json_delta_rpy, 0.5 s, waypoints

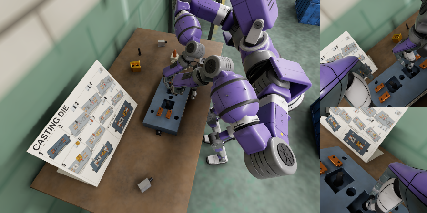R 430 12 64, 1 16 -99, 100 0 1, 2, tips 15 34 124, 16 56 126, 6 44 66, -10 42 59. L 393 160 192, 0 1 -100, -91 42 0, 49, tips 15 -2 125, 15 -91 126, 6 -43 74, -10 -40 66. Base. Camera 485 636 792, 0 -57 -82, -100 2 -2

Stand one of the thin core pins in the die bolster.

{"right": {"position": {"x": 0.2, "y": 0.0, "z": -8.6}, "grip": 0.00, "thumb": {"thumb_x": -0.1, "thumb_y": 6.5, "thumb_z": -1.4}, "index": {"index_x": 0.8, "index_y": -6.1, "index_z": -1.5}, "middle": {"middle_x": 0.0, "middle_y": -0.1, "middle_z": -0.3}, "ring": {"ring_x": 0.0, "ring_y": -0.8, "ring_z": 0.7}}, "left": {"position": {"x": -0.1, "y": -0.1, "z": -0.3}, "grip": 0.51, "thumb": {"thumb_x": -0.1, "thumb_y": -0.1, "thumb_z": 0.0}, "index": {"index_x": 0.0, "index_y": -0.2, "index_z": 0.0}, "middle": {"middle_x": 0.0, "middle_y": 0.0, "middle_z": -0.6}, "ring": {"ring_x": 0.0, "ring_y": 0.0, "ring_z": 0.1}}, "base": {"forward": -0.1, "left": 0.2, "turn_left": 0.0}}
